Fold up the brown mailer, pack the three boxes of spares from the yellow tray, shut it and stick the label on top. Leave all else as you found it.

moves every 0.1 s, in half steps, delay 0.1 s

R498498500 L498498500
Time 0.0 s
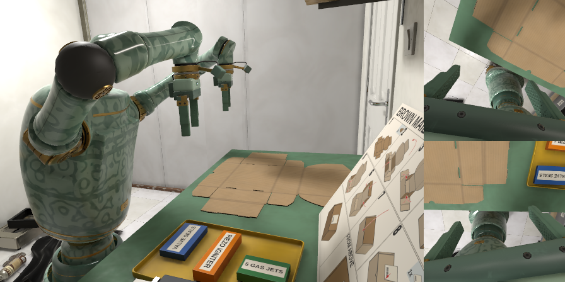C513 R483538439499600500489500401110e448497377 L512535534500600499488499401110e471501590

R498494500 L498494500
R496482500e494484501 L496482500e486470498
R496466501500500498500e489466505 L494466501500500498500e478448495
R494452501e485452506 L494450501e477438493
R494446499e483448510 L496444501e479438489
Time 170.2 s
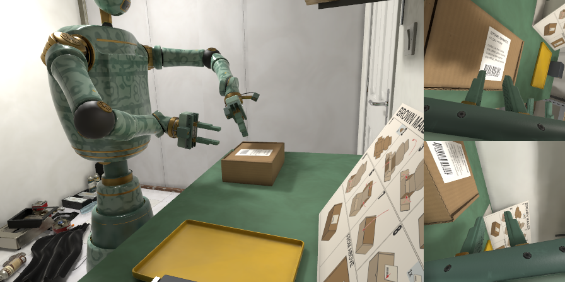C513 R502550475592517464516401494033e427525428 L527552511519571433471438427031e498482614

L515446591
L511458570
L506480533
hold
hold
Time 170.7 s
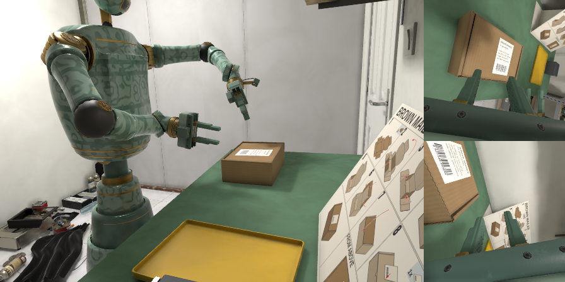C513 R502550475592517464516401494033e427525428 L530542528519571432471438427044e494477627

hold
hold
hold
hold
hold
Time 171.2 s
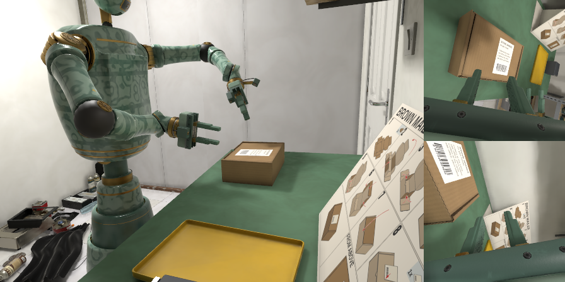C513 R502550475592517464516401494033e427525428 L530542528519571433471438427044e494477627

hold
hold
hold
hold
hold
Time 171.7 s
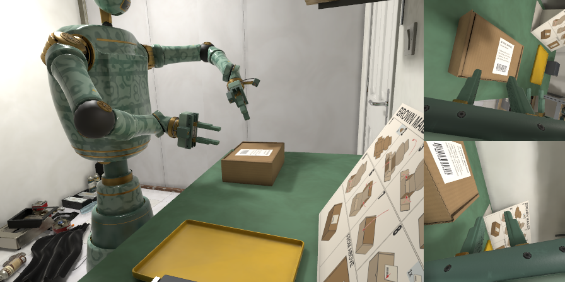C513 R502550475592517464516401494033e427525428 L530542528519571433471438427044e494477627

hold
hold
hold
hold
hold
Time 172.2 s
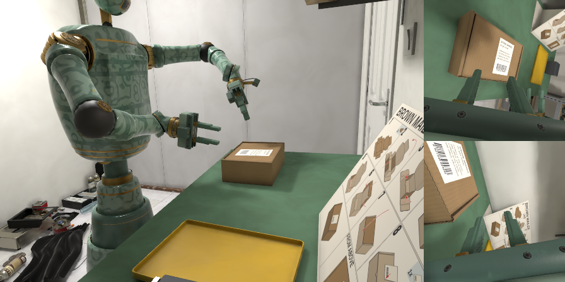C513 R502550475592517464516401494033e427525428 L530542527519571433471438427044e494477627

done
